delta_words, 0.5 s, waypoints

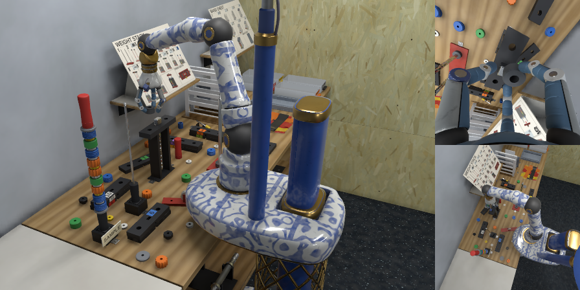R -257 633 1527, -1 100 1, -85 -1 52, 42, tips 0 -29 147, 25 15 147, -26 15 147. Base. Camera 955, 0 46 89, 100 0 0

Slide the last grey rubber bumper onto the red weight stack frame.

R right 171 up 57 away 95 ccw 1 tipright 1 close 15t500500499i494499498m508499498 B500500500
